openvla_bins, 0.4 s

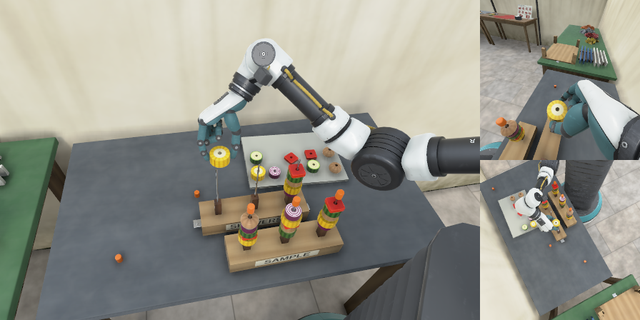R -46 -13 691, 4 95 32, -99 9 -11, 26, tips 15 18 124, 15 74 126, 6 44 65, -10 42 58, -21 41 53. Base. Camera 791, 4 -65 -76

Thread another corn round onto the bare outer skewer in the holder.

123 137 129 128 125 124 30 128 128 128 128 128 128 128 128 128 128 128 128 128 128 128 128 128 128
